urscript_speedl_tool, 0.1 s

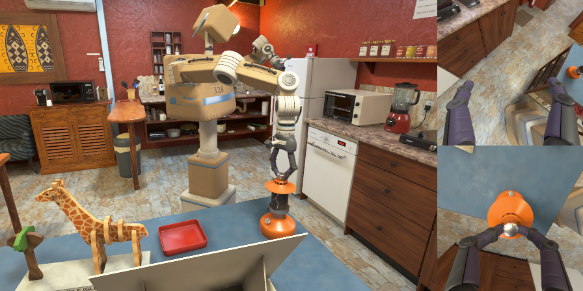R 215 383 830, 0 100 1, -55 -1 83, 20, tips 0 -17 145, 0 19 145. L 409 141 1549, 49 73 -47, -52 -18 -83, 126, tips 0 75 146, 0 -74 147. Base. Camera 614, 0 32 95, 100 0 0

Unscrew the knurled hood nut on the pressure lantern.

speedl(in_tool([0.000, 0.000, 0.000, -0.01, 0.01, -2.18]), a=5) # right
rq_move(246) # right
set_thumb([0.000, 0.000, 0.000]) # right
set_index([0.000, 0.000, 0.000]) # right
speedl(in_tool([0.000, 0.000, 0.000, 0.00, 0.00, 0.00]), a=5) # left
rq_move(0) # left
set_thumb([0.000, 0.000, 0.000]) # left
set_index([0.000, 0.000, 0.000]) # left
set_base([0.000, 0.000, 0.00])
